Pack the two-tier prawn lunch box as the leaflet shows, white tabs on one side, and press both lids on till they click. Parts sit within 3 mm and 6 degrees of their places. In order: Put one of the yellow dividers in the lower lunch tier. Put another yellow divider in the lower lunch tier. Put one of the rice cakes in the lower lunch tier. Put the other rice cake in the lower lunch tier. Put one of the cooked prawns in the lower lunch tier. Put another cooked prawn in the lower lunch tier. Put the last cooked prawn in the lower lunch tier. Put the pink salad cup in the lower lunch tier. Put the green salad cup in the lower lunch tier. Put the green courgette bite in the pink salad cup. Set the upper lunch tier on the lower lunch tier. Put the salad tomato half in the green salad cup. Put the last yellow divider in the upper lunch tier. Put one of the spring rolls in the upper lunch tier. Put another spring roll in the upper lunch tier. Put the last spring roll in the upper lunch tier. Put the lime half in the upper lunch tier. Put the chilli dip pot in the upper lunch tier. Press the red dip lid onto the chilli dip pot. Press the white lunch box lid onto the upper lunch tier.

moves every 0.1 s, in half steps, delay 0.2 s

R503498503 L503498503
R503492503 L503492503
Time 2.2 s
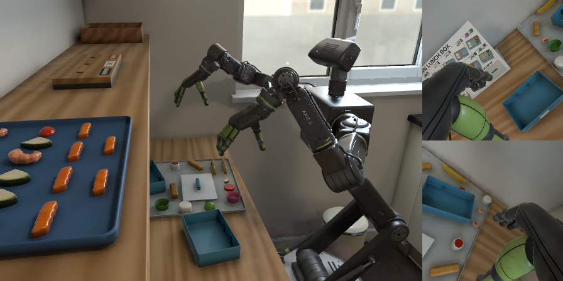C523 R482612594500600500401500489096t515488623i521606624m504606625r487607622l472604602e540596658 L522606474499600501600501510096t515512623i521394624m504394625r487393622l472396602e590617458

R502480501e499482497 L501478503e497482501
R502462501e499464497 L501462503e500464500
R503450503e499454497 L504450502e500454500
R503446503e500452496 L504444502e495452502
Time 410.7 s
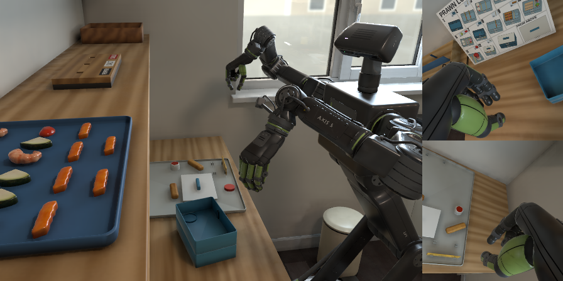C523 R525595594500600500403500523005t515533624i516561625m506544574r490540566l479539559e572586650 L534613443507600502585493552018t515470625i521437625m505437625r488437622l473434609e605587403

L583438462497490505500
L582440464497492505500
L572446469497494505500
L558456475498494503500
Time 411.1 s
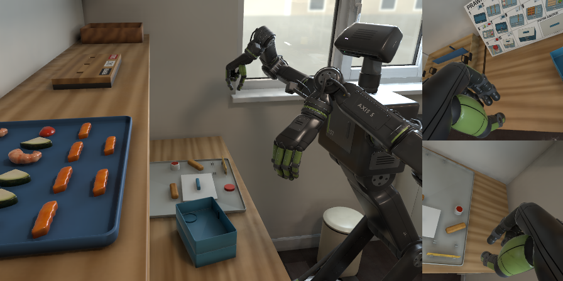C523 R525595594500600500403500523005t515533624i516561625m506544574r490540566l479539559e572586650 L551600435502600501582498558018t515470625i521437625m505437625r488437622l473434609e619586399

L533474486
hold
L502498501
hold
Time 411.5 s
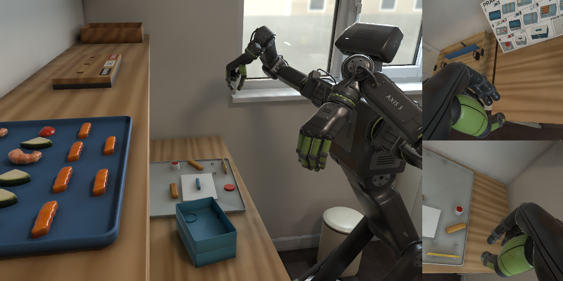C523 R525595594500600500403500523005t515533624i516561625m506544574r490540566l479539559e572586649 L559594432500600500580500560018t515470625i521437625m505437625r488437622l473434609e624586398

L503498499
hold
Rt500498501i500503501m500500501
Rt500489502i500513502m500498509
Rt500478503i502524503m499510532
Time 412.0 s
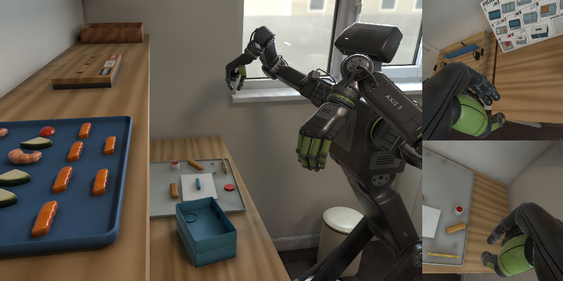C523 R525595594500600500403500523005t515533624i516561625m506544574r490540566l479539559e572586649 L559594431500600500580500560018t515470625i521437625m505437625r488437622l473434609e624586398

Rt500465500i504532500m498540547
Rt501469497i505524498m499560538
Rt500477495i506519496m501550517
Rt500489497i504511497m502526502
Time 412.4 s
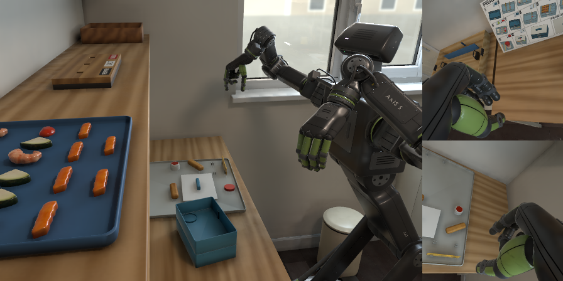C523 R525595594500600500403500523059t515504627i518590628m505566618r490540566l479539559e572586649 L559594431500600500580500560018t515470625i521437625m505437625r488437622l473434609e624586398

Rt501495499i503506499m501510500
Rt501498500
Rt500499500i500501500m500502500
R502500501t499503501i500496501m500497500
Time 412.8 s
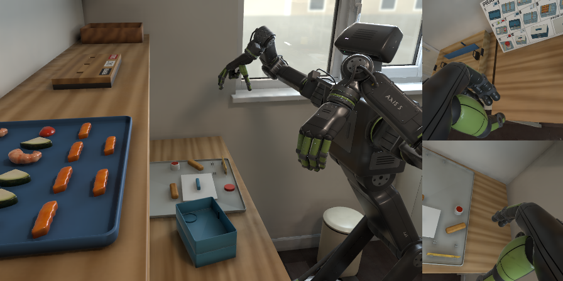C523 R525595594500600500403500523096t515488623i523604624m506604625r490540566l479539559e572586649 L559594431500600500580500560018t515470625i521437625m505437625r488437622l473434609e624586398

R500522504500496500500t499511502i500487501m500488500
R497550510500492500500t499512501
R492576514500490500500t500512500i500490499m500489499
R490592517499488502500t500509499i500490499m500489499
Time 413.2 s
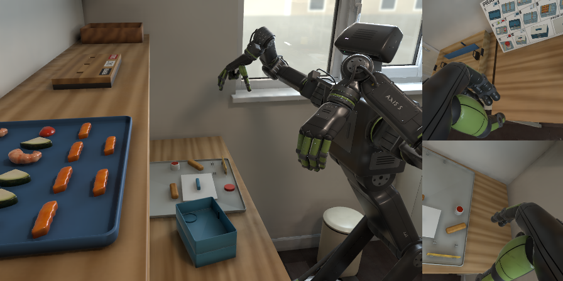C523 R525597594500600500402500521094t515492624i524599626m506602626r490540566l479539559e573587650 L559594431500600500580500560018t515470625i521437625m505437625r488437622l473434609e624586398

R488600516499486502500t500511500i500489500m500488500
R490602517500486500500t500513500i500487500m500488500
R490602517500486500500t500512500i500488500m500488500
R488600516499486502500t500510500i500488500m500488500
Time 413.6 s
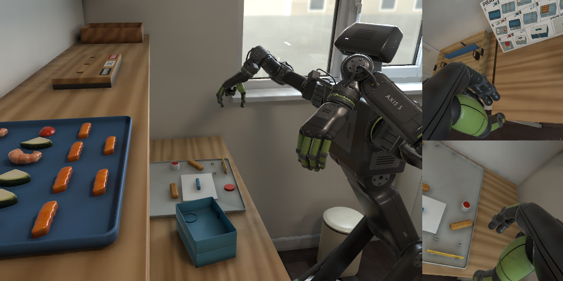C523 R522616597500600500401500512064t515506624i524584625m506586625r490540566l479539559e583595656 L559594431500600500580500560018t515470625i521437625m505437625r488437622l473434609e624586398

R488600516499486502500t500509500i500488500m500488500
R488602516499486502500t500509500i500490500m500488500
R487602518499488502500t500510500i500495500m500495500
R487600518501488503500t500506500i500497500m500495500
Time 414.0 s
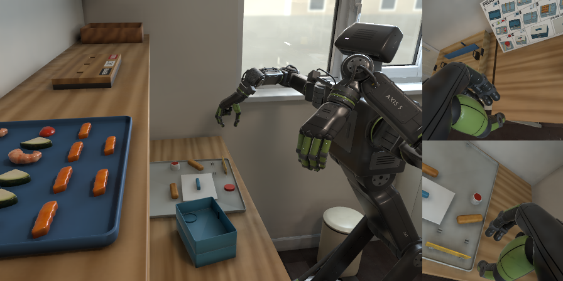C523 R519639600501600500400501501035t515520624i524568625m506571625r490540566l479539559e592599660 L559594431500600500580500560018t515470625i521437625m505437625r488437622l473434609e624586398

R489588515501488503500t500504500i500499500
R490574513500490500500i500498500m500499500
R496544507500494500500t500506498i499497499m500497499r500501499l500500499
R499514502t500502500i500499500m500499500r500500501l501500500
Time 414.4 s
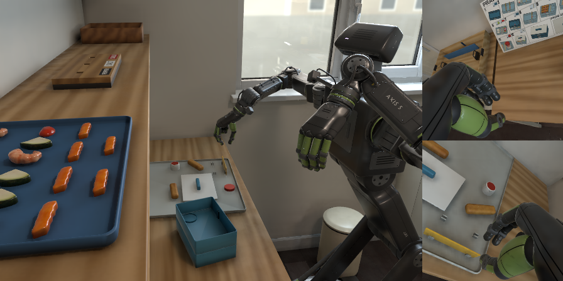C523 R517660604500600500400500492019t515529625i524562625m506563625r490540566l479539559e595601660 L559594432500600500580500560018t515470625i521437625m505437625r488437622l473434609e624586398

R502500501i500501500r500500501l500500501
Rl500500501
Rm500501500
hold
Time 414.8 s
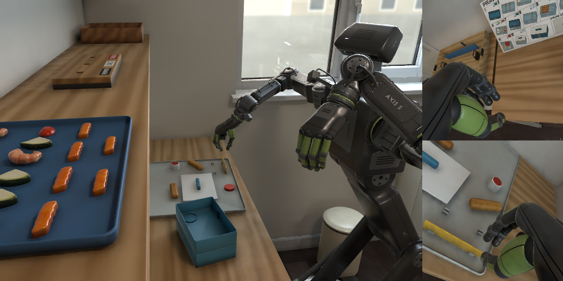C523 R516667605500600500401500489015t515532624i523561625m506562625r490540566l479539559e594601660 L559594431500600500580500560018t515470625i521437625m505437625r488437622l473434609e624586398

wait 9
R500498496
hold
hold
hold
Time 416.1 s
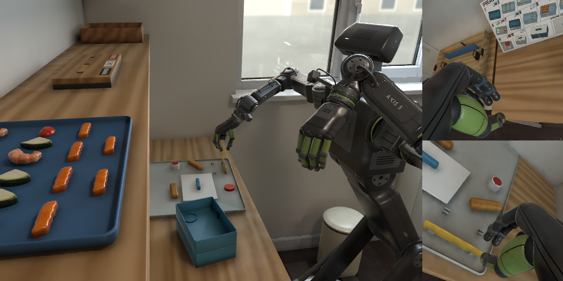C523 R516667604500600500401500489016t515531625i524562625m506563625r490540566l479539560e594601660 L559594431500600500580500560018t515470625i521437625m505437625r488437622l473434609e624586398

R502516480500498500500
R502536464500496500500
R501548466500496500500
R500548479
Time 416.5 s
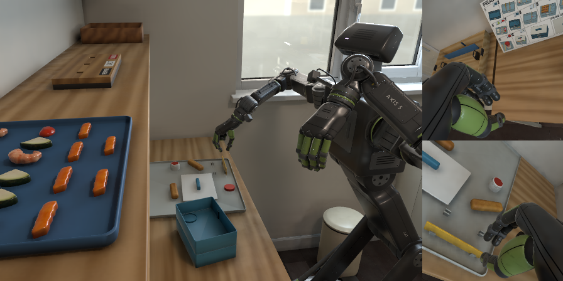C523 R516669602500600500401500488016t515531625i524562625m506563625r490540566l479539560e590603659 L559594432500600500580500560018t515470625i521437625m505437625r488437622l473434609e624586398

R501540489
R502528497
R502514501e493498501
Re498496499
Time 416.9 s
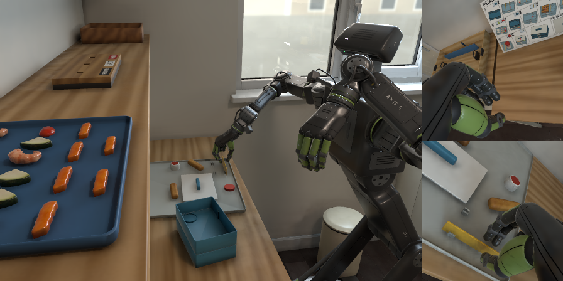C523 R516678598500600500401500487016t515531625i524562625m506563625r490540566l479539560e586605658 L559594431500600500580500560018t515470625i521437625m505437625r488437622l473434609e624586398

hold
Rt500506500i500496500m500495500
hold
Rt500506500i500495500m500495500
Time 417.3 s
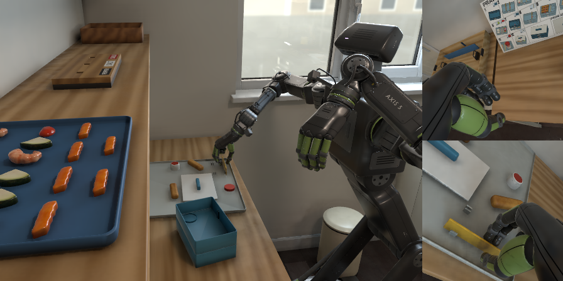C523 R516680598500600500401500487016t515531625i524562625m506563625r490540566l479539560e585605657 L559594431500600500580500560018t515470625i521437625m505437625r488437622l473434609e624586398

Rt500505500i500495500m500495500
Rt500505500i500495500m500495500
Rt500505500i500495500m500495500
Rt500503499i500499499m500499499
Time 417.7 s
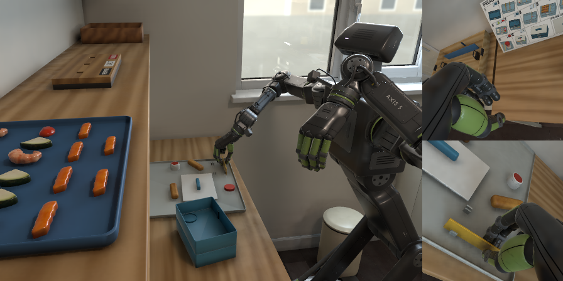C523 R515680598500600500401500487002t515539625i524556626m506556625r490540566l479539560e585605657 L559594431500600500580500560018t515470625i521437625m505437625r488437622l473434609e624586398

Rt501509497i499497499m500497498r500500499l500500499
Rt501516493i498494497m500495496r500500497l501500497
R503498499t502518493i498492497m500492496
Ri498491496r500500497l501501497
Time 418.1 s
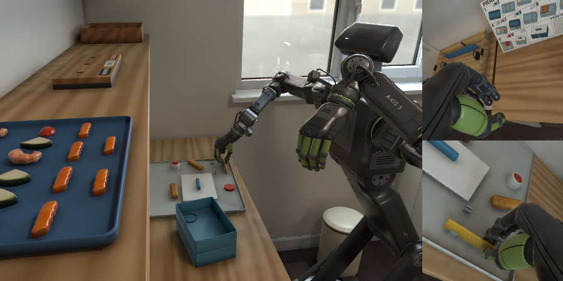C523 R515680598500600500401500487000t515540625i524555626m506555625r490540566l479539559e585605657 L559594431500600500580500560018t515470625i521437625m505437625r488437622l473434609e624586398

R503496499t502515495r500500497l501500497
R502486501t501513495i499493497m499493497
R502474501m499494497r500500497l500500498
R503460499t501512495i499494498r500500497l500500498
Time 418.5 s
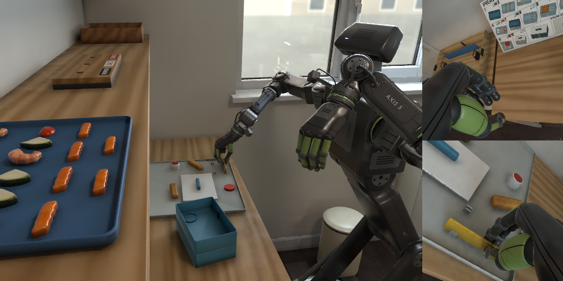C523 R516680598500600500401500487000t515541624i523554625m507554625r491540562l479539555e586605657 L559594431500600500580500560018t515470625i521437625m505437625r488437622l473434609e624586398

R503452499t501511496l500500498
R503466499i498495498r499501498l500501498
Rm499495498r499501498
Rt501510496i499495498l500501499
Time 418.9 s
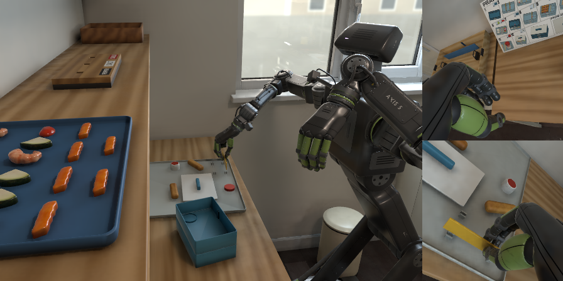C523 R516672598500600500401500487000t515541624i524554625m507554625r491540559l479539553e588603658 L559594431500600500580500560018t515470625i521437625m505437625r488437622l473434609e624586398

R500498500t501510497r500501499l500501499 L502498501
R500494500
R502470501r500502499l500501499
R502442501
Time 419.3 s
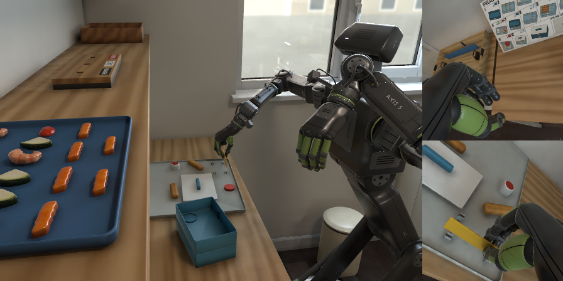C523 R516671598500600500401500487000t515541624i524554625m506554625r490541557l478541552e588603658 L559594432500600500580500560018t515470625i521437625m505437625r488437622l473434609e624586398

R503422499
R504418493500496500500
R503440465500486500500
R503466437500474500500
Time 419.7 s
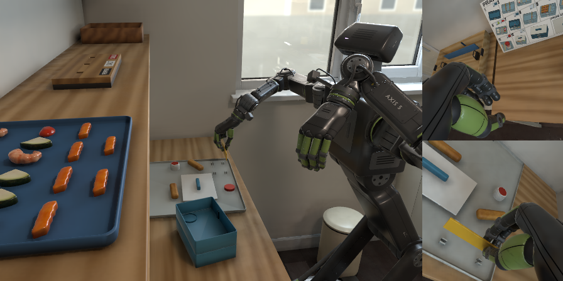C523 R515661598500600500401500487000t515541624i524554625m506554625r490542556l478542551e590602659 L559594432500600500580500560018t515470625i521437625m505437625r488437622l473434609e624586398

R501484420500468500500
R501492416499466502500e444498478
R504496415499464502500e443496475
R504496415499464502500e441496469
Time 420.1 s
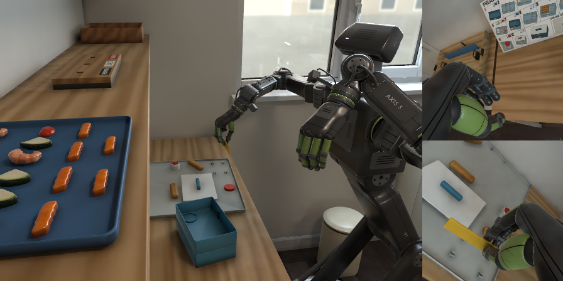C523 R516652586500600500404500470000t515541624i524554625m506554625r490542556l478542551e583602657 L559594432500600500580500560018t515470625i521437625m505437625r488437622l473434609e624586398

R504498415498464499500
R504496415498464499500
R504498415499466502500
R504498415499466502500
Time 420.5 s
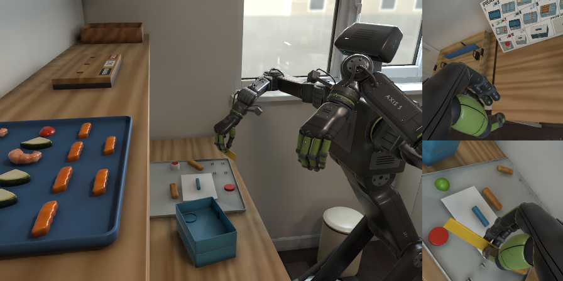C523 R516651565500600500418500443000t515541624i524554625m506554625r490542556l478542551e567601648 L559594431500600500580500560018t515470625i521437625m505437625r488437622l473434609e624586398

R503496417500464500500
R503496417500464500500e445498446
R504496415497466501500e449496444
R506496416497466501500e450496438
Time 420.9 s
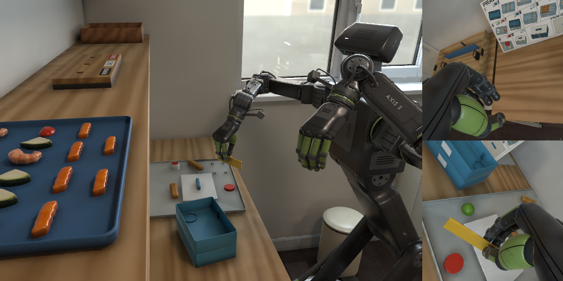C523 R517651546500600500436500423000t515541624i524554625m506554625r490542556l478542551e554601636 L559594431500600500580500560018t515470625i521437625m505437625r488437622l473434609e624586398

R505496418499464502500
R503496417499464502500
R503496417497466501500
R503496417498466499500
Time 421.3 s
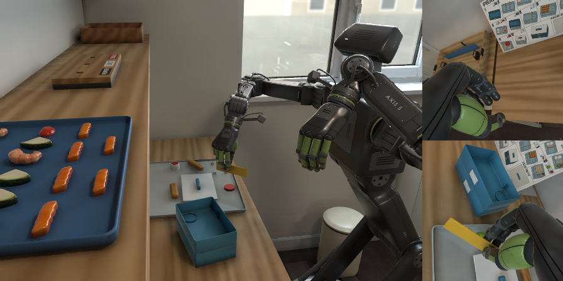C523 R517651527500600499459499409000t515541624i524554625m506554625r490542556l478542551e544601622 L559594431500600500580500560018t515470625i521437625m505437625r488437622l473434609e624586398

R503496417499466502500
R505496418499464502500
R505498418498464499500e477506414
R502496419497466501500
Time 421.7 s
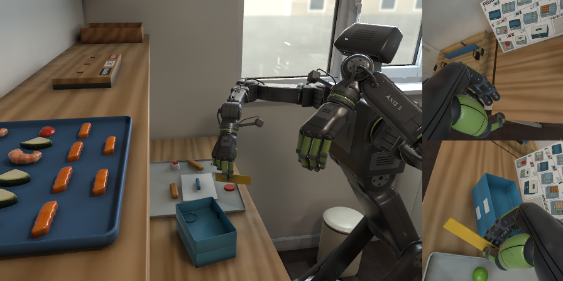C523 R517651511500600499481499402000t515541624i524554625m506554625r490542556l478542551e538603609 L559594431500600500580500560018t515470625i521437625m505437625r488437622l473434609e624586398

R502496419499466502500
R505498422499466502500
R505502434497472501500
R504506452497480501500
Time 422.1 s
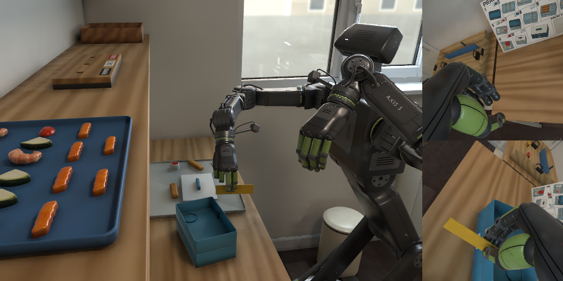C523 R518651490501600498512498401000t515541624i524554625m506554625r490542556l478542551e534606584 L559594431500600500580500560018t515470625i521437625m505437625r488437622l473434609e624586398

R502504476499488502500
hold
hold
hold
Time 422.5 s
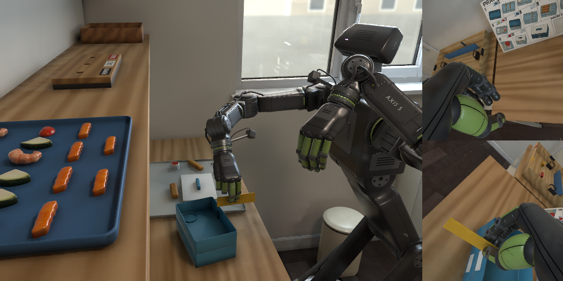C523 R518652480501600498525498403000t515541624i524554625m506554625r490542556l478542551e535607575 L559595431500600500580500560018t515470625i521437625m505437625r488437622l473434609e624586398

hold
hold
R503498504
hold
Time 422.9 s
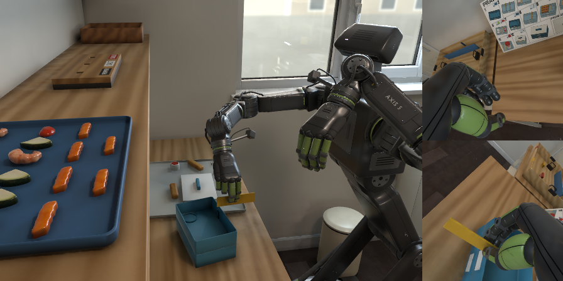C523 R518652481501600498525498403000t515541624i524554625m506554625r490542556l478542551e535607575 L559594431500600500580500560018t515470625i521437625m505437625r488437622l473434609e624586398

hold
hold
B503500500
R501498503 B513501498
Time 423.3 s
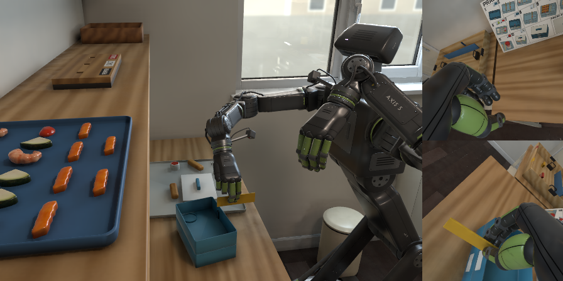C523 R518652481501600498525498403000t515541624i524554625m506554625r490542556l478542551e535607575 L559594431500600500580500560018t515470625i521437625m505437625r488437622l473434609e624586398

B526501496
B536501495
B541501495
B539501494
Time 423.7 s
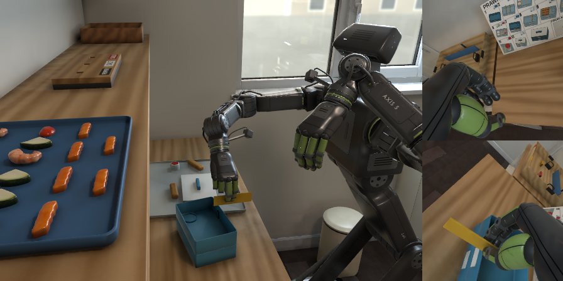C523 R512651480500600497524498403000t515541624i524554625m506554625r490542556l478542551e525608574 L553594430499600500581500559018t515470625i521437625m505437625r488437622l473434609e613586396

B532501495
B520501497
hold
hold
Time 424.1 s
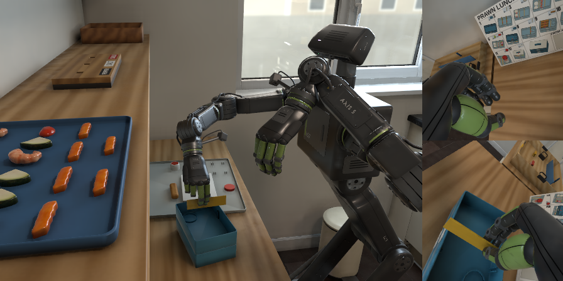C523 R493653478501600498523497403000t515541624i524554625m506554625r490542556l478542551e512607573 L532595427501600500581499558018t515470625i521437625m505437625r488437622l473434609e598586393

hold
hold
hold
hold
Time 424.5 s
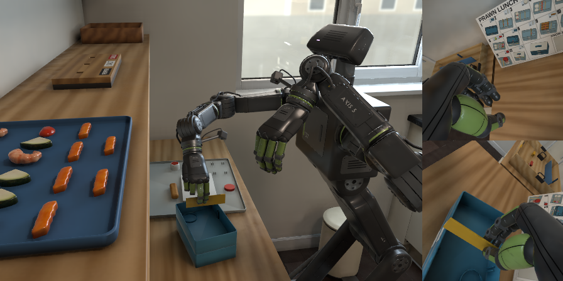C523 R495651478500600497523498403000t515541624i524554625m506554625r490542556l478542551e513607572 L535594428499600500581501558018t515470625i521437625m505437625r488437622l473434609e598586393

hold
R507496504500500500500
hold
hold
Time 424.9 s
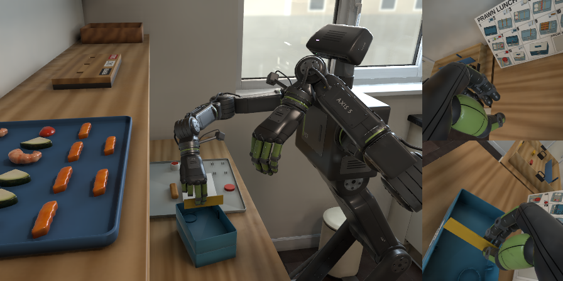C523 R493652478501600498523498403000t515541624i524554625m506554625r490542556l478542551e512608572 L533595427500600500581500558018t515470625i521437625m505437625r488437622l473434609e598586393

R499508502
R496518503
R499514502
hold
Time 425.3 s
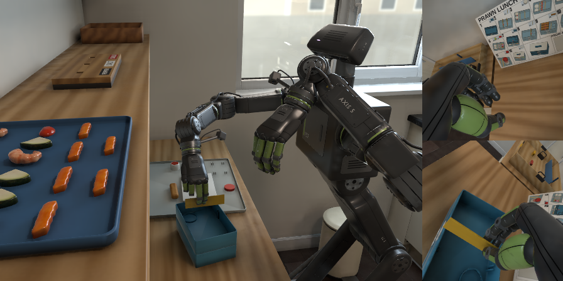C523 R494653478501600498523498403000t515541624i524554625m506554625r490542556l478542551e513609572 L534594428500600500581500558018t515470625i521437625m505437625r488437622l473434609e598586393

hold
hold
hold
hold
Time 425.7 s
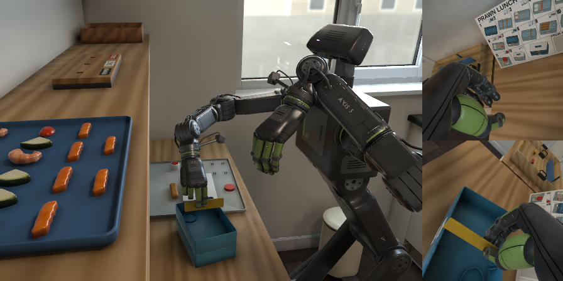C523 R494655478501600498523498403000t515541624i524554625m506554625r490542556l478542551e513609572 L534594428500600500581500558018t515470625i521437625m505437625r488437622l473434609e598586393

R489504512499504502500
R480512521499506502500
R486518518
R496520507499498502500
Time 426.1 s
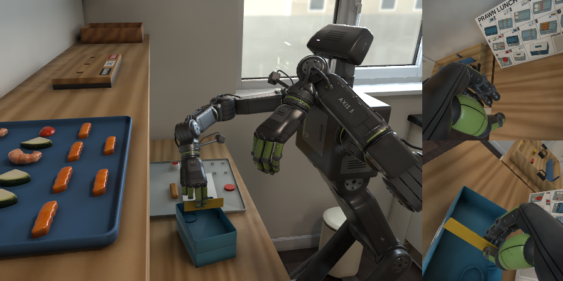C523 R492656479500600497521498402000t515541624i524554625m506554625r490542556l478542551e513610574 L534594427500600500581500558018t515470625i521437625m505437625r488437622l473434609e598586393

R502514501499490502500
R504506497500480500500
R504502497500476500500
R503500499500478500500
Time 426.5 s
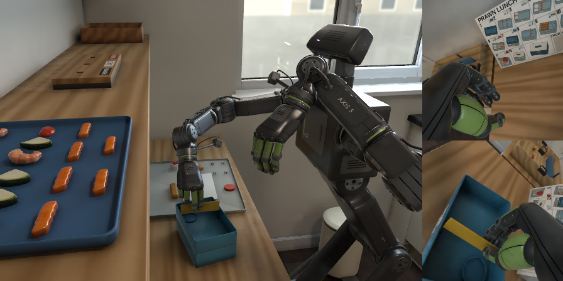C523 R490659481500600497525497403000t515541624i524554625m506554625r490542556l478542551e513613572 L533594428500600500581500558018t515470625i521437625m505437625r488437622l473434609e598586393

R504500502500486500500
R503498504
hold
hold
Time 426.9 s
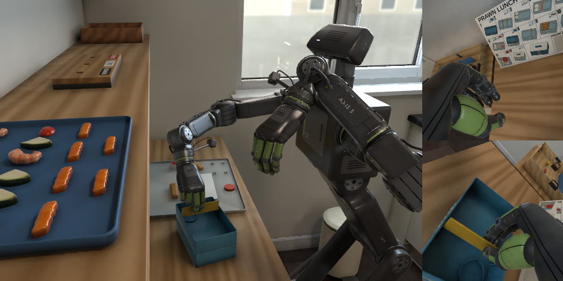C523 R491660480500600497538497407000t515541624i524554625m506554625r490542556l478542551e514613569 L533595427500600500581500558018t515470625i521437625m505437625r488437622l473434609e598586393

hold
hold
R502502501
R502506501
R501506503
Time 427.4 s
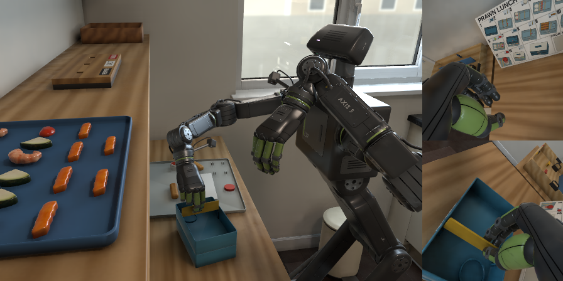C523 R491660480500600497538497407000t515541624i524554625m506554625r490542556l478542551e514614569 L534594428500600500581500558018t515470625i521437625m505437625r488437622l473434609e598586393

R501504503
R501504503
R503504504
hold
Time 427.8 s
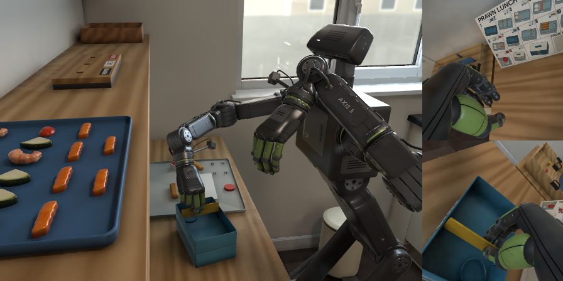C523 R491662480500600497538497407000t515541624i524554625m506554625r490542556l478542551e514614568 L534594428500600500581500558018t515470625i521437625m505437625r488437622l473434609e598586393

hold
hold
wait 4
R503506504
R503514504
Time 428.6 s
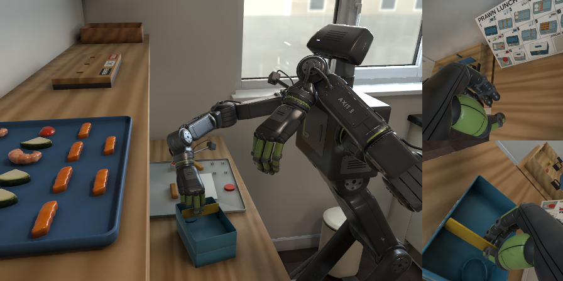C523 R491662480500600497538497407000t515541624i524554625m506554625r490542556l478542551e514615569 L534594428500600500581500558018t515470625i521437625m505437625r488437622l473434609e598586393

R501518503
R501516503
R503518504
R503516504e500502496
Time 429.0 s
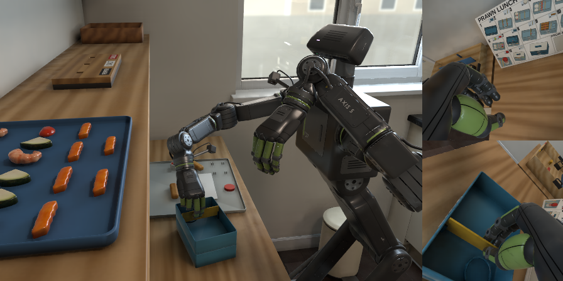C523 R491666480500600497538497407000t515541624i524554625m506554625r490542556l478542551e514617568 L534594428500600500581500558018t515470625i521437625m505437625r488437622l473434609e598586393

R501510503
hold
hold
hold
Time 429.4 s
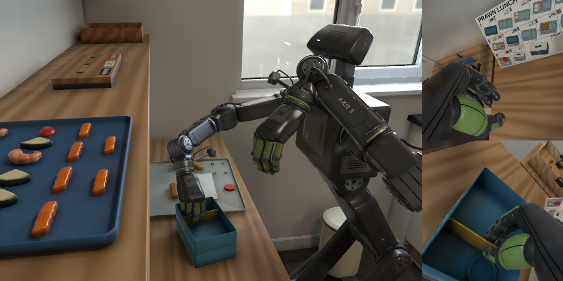C523 R491669480500600497538497407000t515541624i524554625m506554625r490542556l478542551e514617568 L534594428500600500581500558018t515470625i521437625m505437625r488437622l473434609e598586393

Rt501505498i499497499m500497498 L501498503
Rt500499500i500499500m500499500
Rt500498500i500502500m500502500
Rt500496500i500504500m500504500
Rt500493500i500507500m500507500r500499502l500499501
Rm500505500r500497503l501497503
Rt500496500i500502500r500498506l501498505
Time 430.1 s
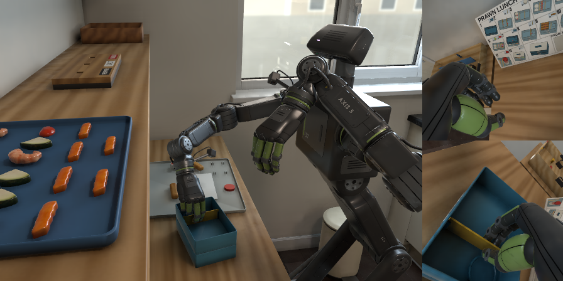C523 R491669480500600497538497407008t515536624i524559625m506559625r490542557l478542551e514617568 L533595428500600500581500558018t515470625i521437625m505437625r488437622l473434609e598586393

Rt500499500r500499504
Rr500500503l500500502
Rr500500502l500500502
Rr500500502
